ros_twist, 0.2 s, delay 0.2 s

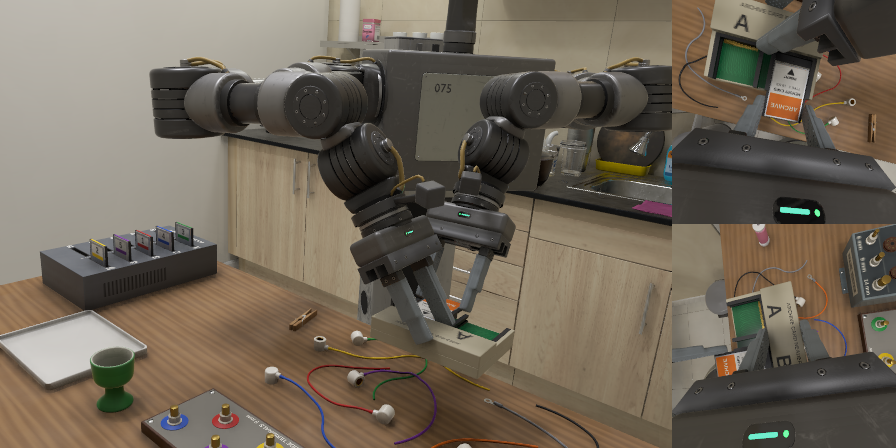R 624 -270 126, 45 35 -82, 62 -79 0, 44. L 535 -213 121, 32 -39 -86, -78 -62 -1, 53. Camera 1181 -541 414, -93 25 -28, 24 97 5

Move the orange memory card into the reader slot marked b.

right_twist: {linear: {x: 0.000, y: 0.000, z: 0.000}, angular: {x: 0.00, y: 0.00, z: 0.00}}
right_gripper: {position: 0.034}
left_twist: {linear: {x: 0.000, y: 0.000, z: 0.000}, angular: {x: 0.00, y: 0.00, z: 0.00}}
left_gripper: {position: 0.075}
